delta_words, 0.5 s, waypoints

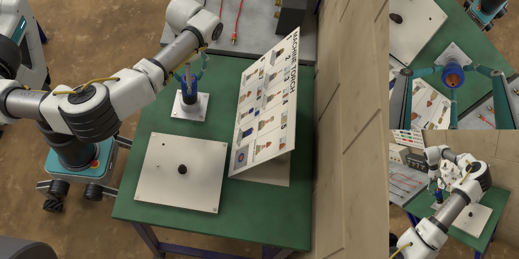R -42 931 683, 0 100 1, -7 -1 100, 54, tips 0 -35 199, 27 16 199, -30 16 199. Camera 1912, -2 88 48, 100 2 0

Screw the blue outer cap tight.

R right 1 ccw 67 open 6t500499500i505503500m498501500
